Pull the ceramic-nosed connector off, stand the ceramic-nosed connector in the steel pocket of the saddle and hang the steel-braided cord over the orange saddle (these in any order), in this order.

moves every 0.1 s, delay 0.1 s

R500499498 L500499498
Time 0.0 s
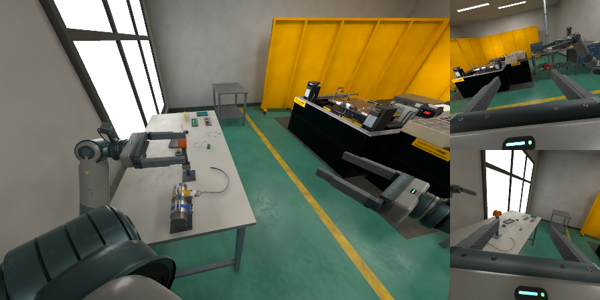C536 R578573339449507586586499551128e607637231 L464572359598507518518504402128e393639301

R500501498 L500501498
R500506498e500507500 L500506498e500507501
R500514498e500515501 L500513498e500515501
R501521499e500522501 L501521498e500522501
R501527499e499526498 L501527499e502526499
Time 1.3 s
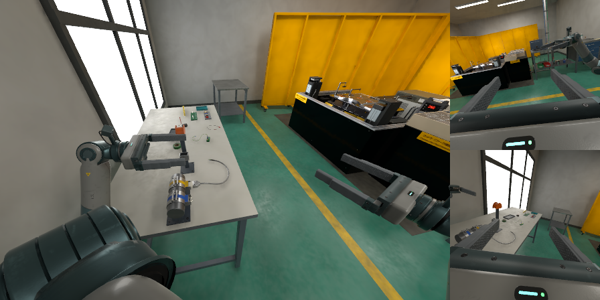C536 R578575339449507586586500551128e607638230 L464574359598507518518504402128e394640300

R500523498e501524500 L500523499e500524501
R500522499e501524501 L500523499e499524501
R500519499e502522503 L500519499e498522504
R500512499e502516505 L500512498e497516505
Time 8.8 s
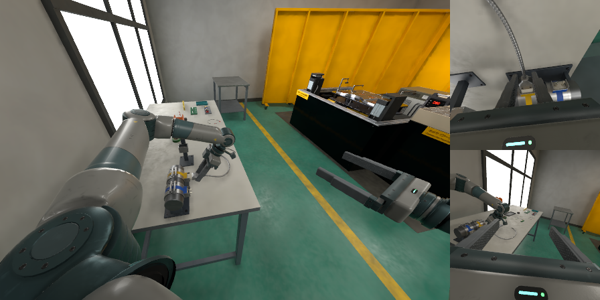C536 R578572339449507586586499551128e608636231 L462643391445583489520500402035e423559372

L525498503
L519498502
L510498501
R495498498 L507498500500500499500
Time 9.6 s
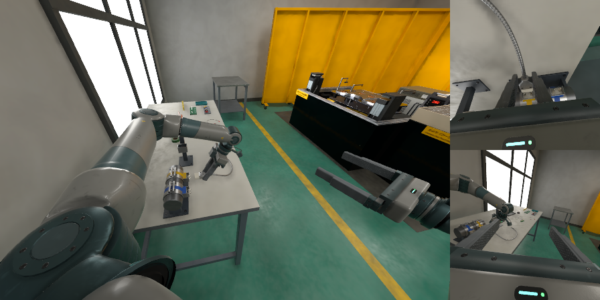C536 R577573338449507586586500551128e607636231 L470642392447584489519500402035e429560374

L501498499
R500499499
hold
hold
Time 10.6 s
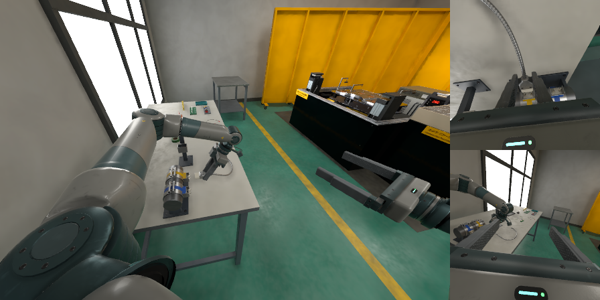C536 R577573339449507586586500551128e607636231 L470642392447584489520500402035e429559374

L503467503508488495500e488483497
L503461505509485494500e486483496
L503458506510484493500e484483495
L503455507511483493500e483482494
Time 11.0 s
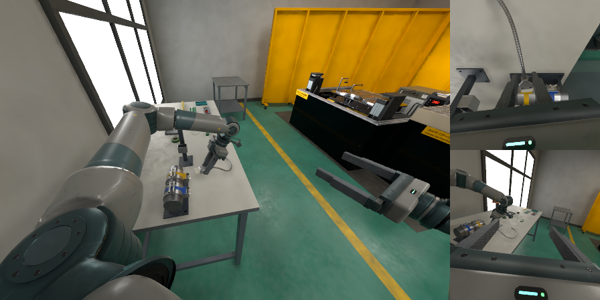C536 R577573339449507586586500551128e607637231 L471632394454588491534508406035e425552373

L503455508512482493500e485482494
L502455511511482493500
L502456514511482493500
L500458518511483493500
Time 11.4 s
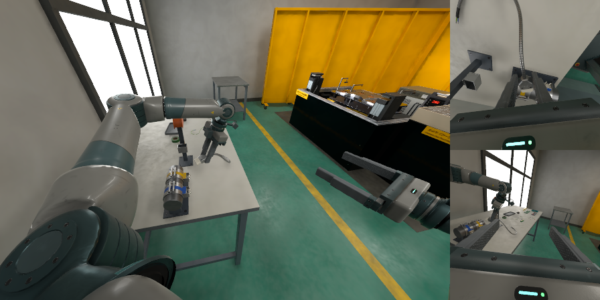C536 R577573339449507586586500551128e607636231 L472616398464593494555516418035e418545370

L498459521512483493500
L497460524512483493500
L496461527512482492500
L495462530512482492500
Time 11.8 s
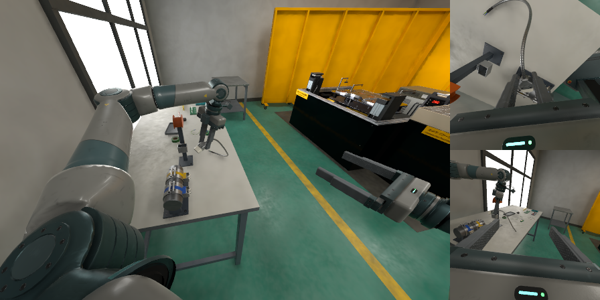C536 R577573339449507586586500551128e607636231 L472601406474596501573520435035e413541368

L494463532512482493500
L493464535512483493500
L492464537512483493500
L491464539512483493500
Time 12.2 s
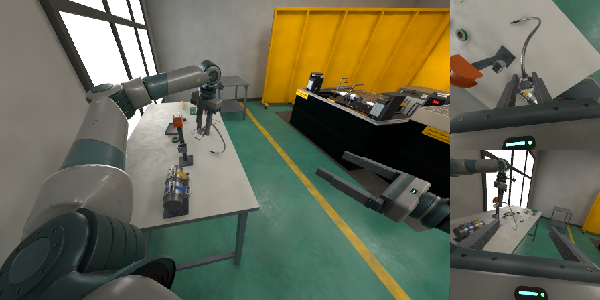C536 R577573339449507586586500551128e607636231 L470588417482598509587520456035e411537366

L490465540512482493500e504487499
L490465541513482493500
L489465541513483493500
L487466539513483493500
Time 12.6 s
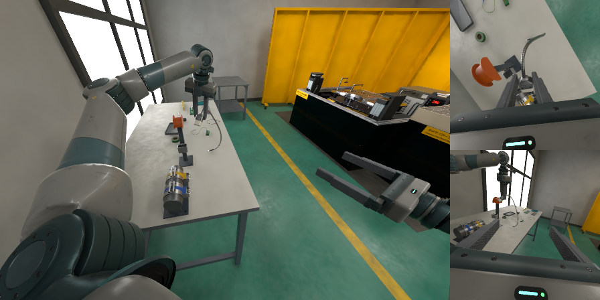C536 R577573339449507586586500551128e607637231 L466576432488597520596516479035e412533366

L482467537512483493500
L472470530512484493500
R500499498 L462475522511485494500
L453483510509488495500
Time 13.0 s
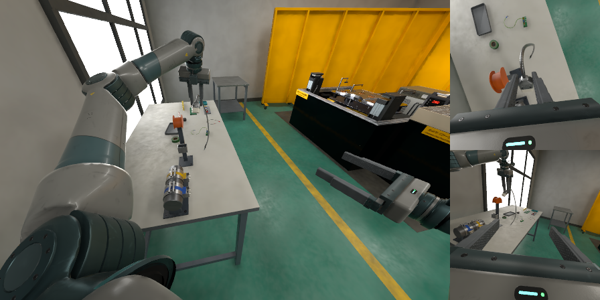C536 R577573338449507586586500551128e607637230 L460565446492595531600508502035e412530365

L449489501507490496500
L451494495505493498500
L457496493504495498500
L466497493503496499500
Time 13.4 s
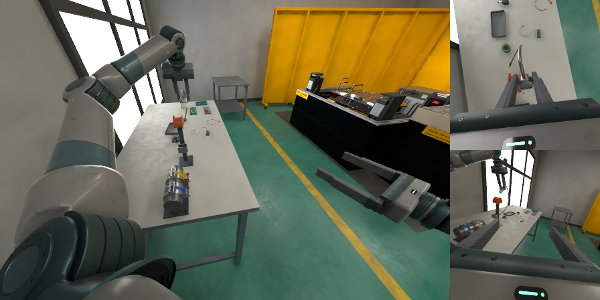C536 R577573338449507586586499551128e608637231 L442561449492592539599502516035e401533360

L475498494502497499500
L485498496
hold
hold
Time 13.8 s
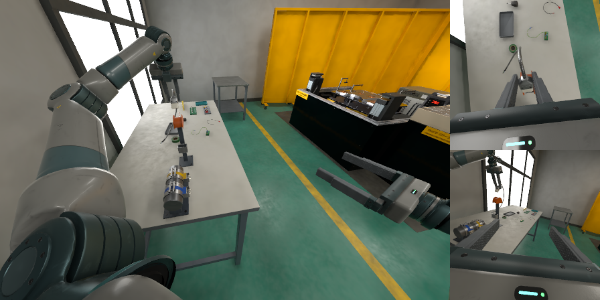C536 R578573339449507586586500551128e608637231 L432561448492591541598500520035e394536357

hold
hold
hold
L501498497
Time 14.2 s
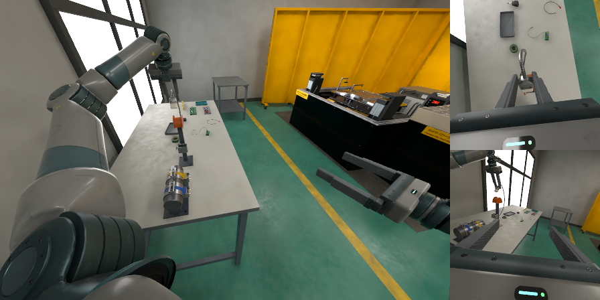C536 R578573338449507586586500551128e608637230 L432561448492591541598500520035e394536357

hold
hold
hold
hold
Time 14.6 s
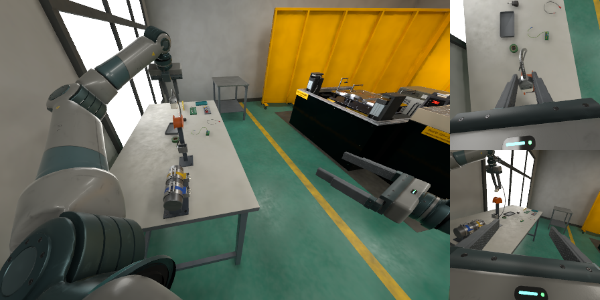C536 R578573338449507586586500551128e608637230 L432561447492591541598500520035e394536357

hold
hold
hold
hold
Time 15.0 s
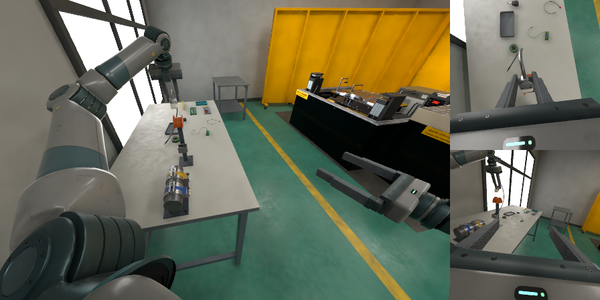C536 R578573338449507586586500551128e608637230 L432561447492591541598500520035e394536357

hold
hold
hold
hold
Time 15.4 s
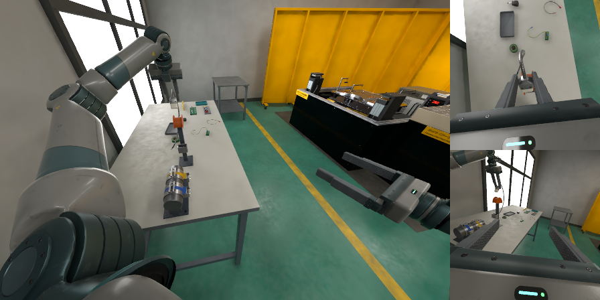C536 R578573338449507586586500551128e608637230 L432561447492591541598500520035e394536357

hold
hold
hold
hold
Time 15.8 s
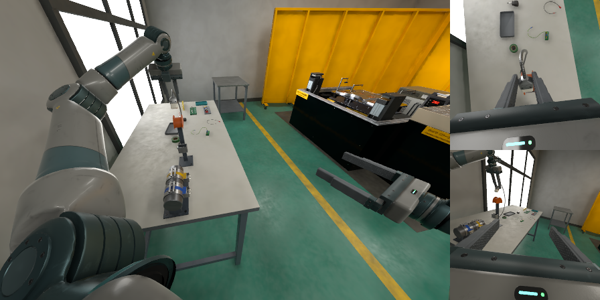C536 R578573338449507586586500551128e608637230 L432561447492591541598500520035e394536357

hold
hold
hold
hold
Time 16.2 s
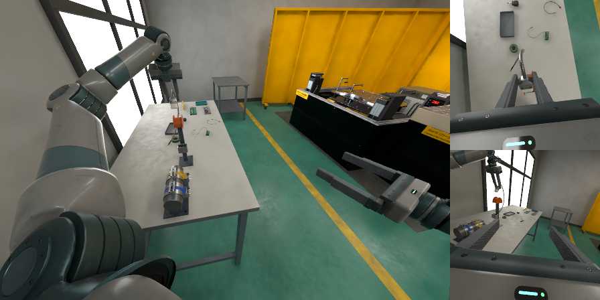C536 R578573338449507586586500551128e608637230 L432561447492591541598500520035e394536357

hold
hold
hold
hold
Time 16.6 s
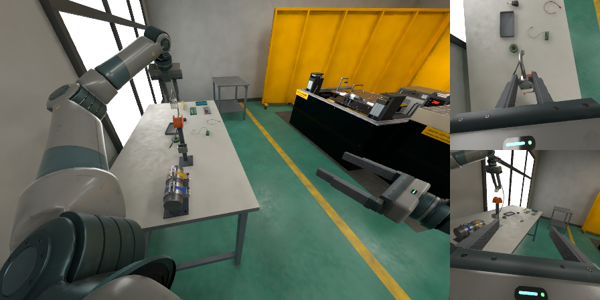C536 R578573338449507586586500551128e608637230 L432561447492591541598500520035e394536357

hold
hold
hold
hold
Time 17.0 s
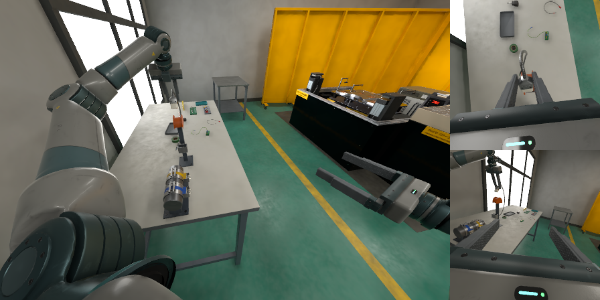C536 R578573338449507586586500551128e608637230 L432561447492591541598500520035e394536357

hold
hold
hold
hold
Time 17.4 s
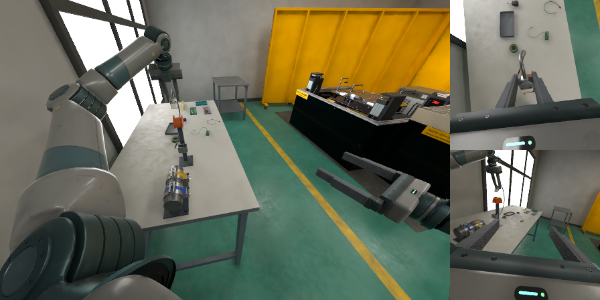C536 R578573338449507586586500551128e608637230 L432561447492591541598500520035e394536357

hold
hold
hold
hold
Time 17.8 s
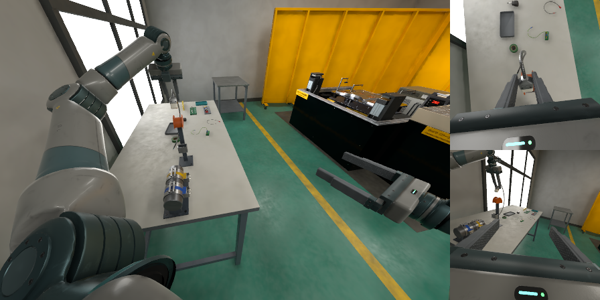C536 R578573338449507586586500551128e608637230 L432561447492591541598500520035e394536357

hold
hold
hold
hold
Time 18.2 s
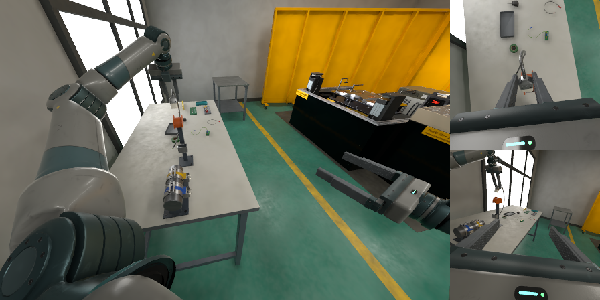C536 R578573338449507586586500551128e608637230 L432561447492591541598500520035e394536357

hold
hold
hold
hold
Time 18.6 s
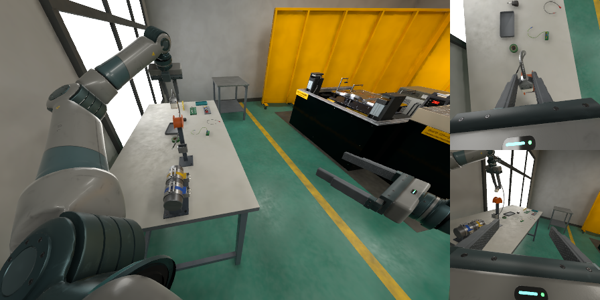C536 R578573338449507586586500551128e608637230 L432561447492591541598500520035e394536357

L502500487
L505503474499500500500
L507507459
L509511450498500500500
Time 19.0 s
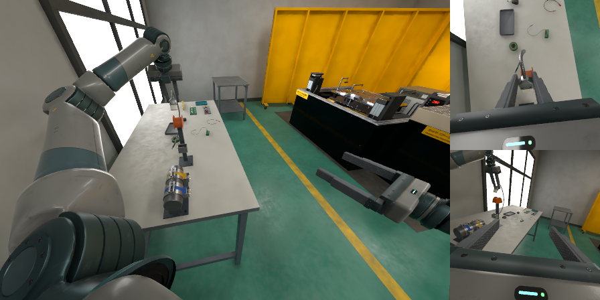C536 R578573338449507586586500551128e607637230 L433562442492591541598500520035e392538355

L510520448500500500500
L510529452502501500500
L508539463506501501500
L507547474510501502500
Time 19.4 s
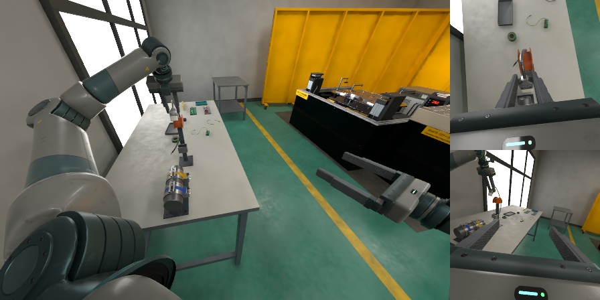C536 R578573339449507586586500551128e608637231 L436570425491590543598500519035e383544350

L505551487514500503500
L503551497517501503500
L501547506519501503500
L500543511519502503500
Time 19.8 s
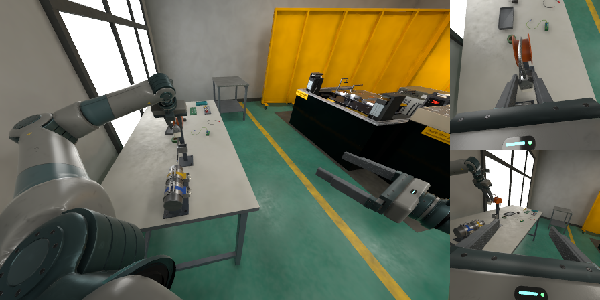C536 R578573339449507586586500551128e608637231 L438589422488580559598501519035e374552343

L499537516518503503500
L498532521517503502500
L496526526516504502500
L495522528515504502500
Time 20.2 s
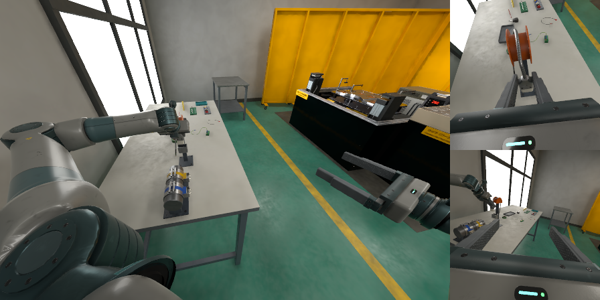C536 R578573339449507586586500551128e608637231 L437602429487565575599500517035e371556339

L495521522511505502500
L497523514507505501500
L499524506503505501500
L499524501501505500500
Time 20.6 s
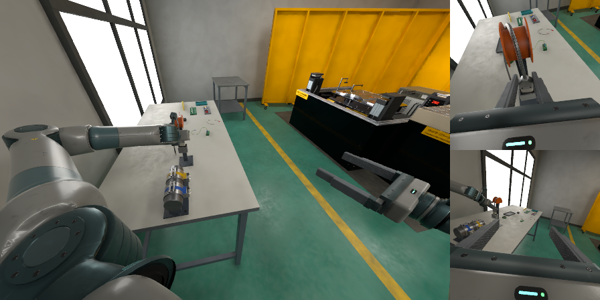C536 R578573339449507586586500551128e608637231 L436611436491554584599500511035e370557338

L500522499500505500500
L500519499500505500500
L500512499
hold
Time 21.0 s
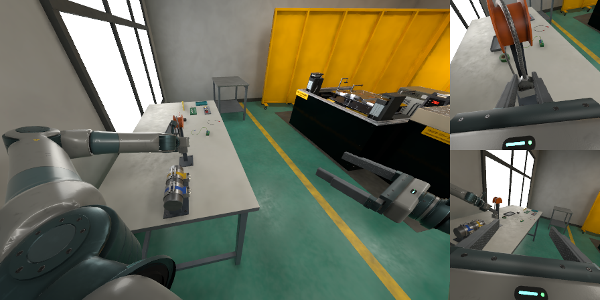C536 R578573339449507586586500551128e608637231 L436619437496554584600500505035e370558337

L500500499
L500500499499500500500
hold
hold
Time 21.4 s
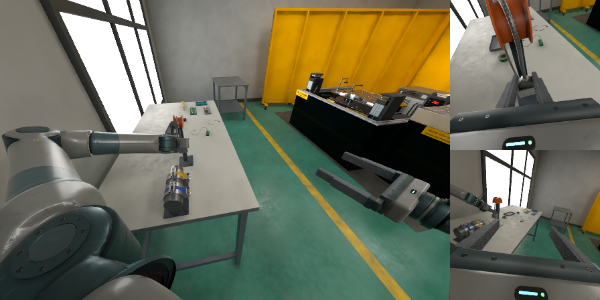C536 R578573339449507586586500551128e608637231 L436620437497554584600500504035e369558337

hold
hold
L500499498500500500523
hold
hold
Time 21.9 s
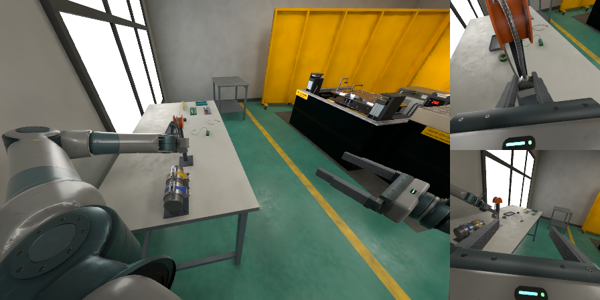C536 R578573339449507586586500551128e608637231 L436620437497554584600500504037e369558337

L500498499
L501496496499500500500
L502493490496499500500
L503488483492497499505
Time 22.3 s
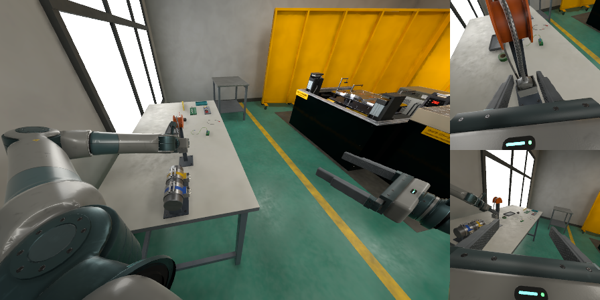C536 R578573339449507586586500551128e608637231 L436620437497555584600500504058e369558337

L504483476487495498500
L506479470484494498506
L507477465482493498500
L507477464482494498503
